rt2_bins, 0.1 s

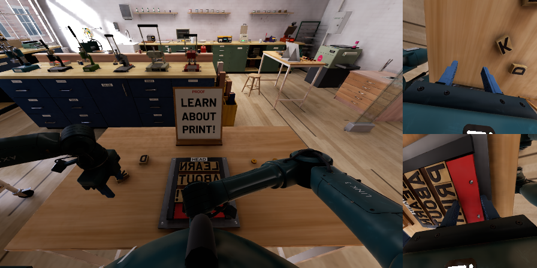R 299 7 40, 26 0 -96, -96 -2 -26, 50. L 351 294 109, 0 0 -100, 100 2 0, 55. Base. Head 0 40. Camera 113 0 535, 77 0 -64, 0 -100 0

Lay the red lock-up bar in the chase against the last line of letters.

0 127 129 127 128 119 128 143 128 128 128 128 128 128 127 128 128 128 128 128
